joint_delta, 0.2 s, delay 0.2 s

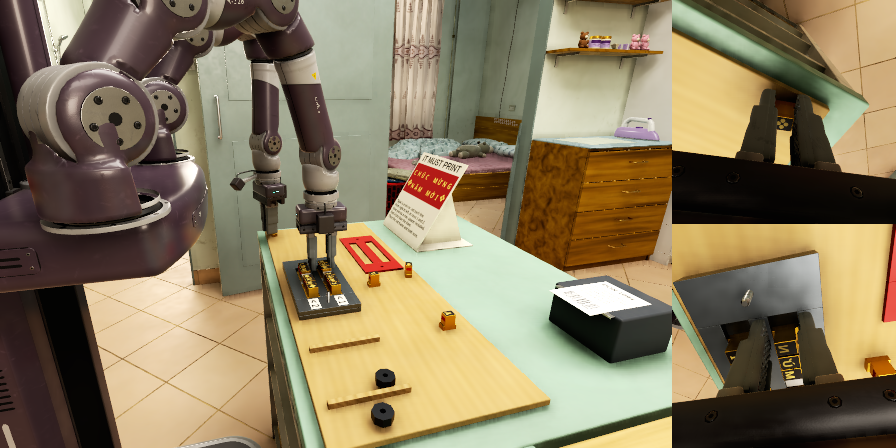R joints -38 35 33 90 -1 22 129, 363 47 43, 0 -1 -100, 100 0 0, 27. L joints 29 30 32 121 3 -3 -14, 283 311 37, -1 0 -100, -31 95 0, 17. Torso joints 688. Base. Camera 204 -662 375, 25 91 -32, 97 -26 0

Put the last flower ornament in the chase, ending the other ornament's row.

R501488497506501508499505 L499492489511511507490483 B500500500
